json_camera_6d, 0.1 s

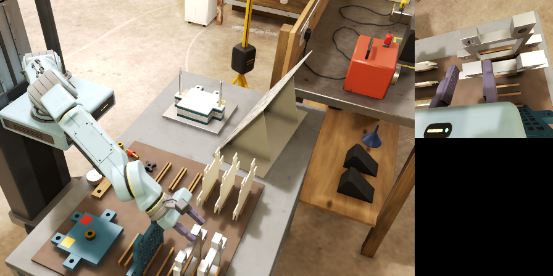R -38 230 951, 71 68 18, -40 60 -70, 42. Base. Camera 962, 4 -75 -66
{"arm": {"position": [-0.038, 0.230, 0.951], "rotation": [0.583, -0.419, -0.696, -0.400, 0.597, -0.695], "gripper": 0.042}, "base": [0.000, 0.000, 0.000]}

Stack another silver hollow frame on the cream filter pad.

{"arm": {"position": [-0.034, 0.239, 0.956], "rotation": [0.583, -0.420, -0.696, -0.400, 0.597, -0.695], "gripper": 0.042}, "base": [0.000, 0.000, 0.000]}
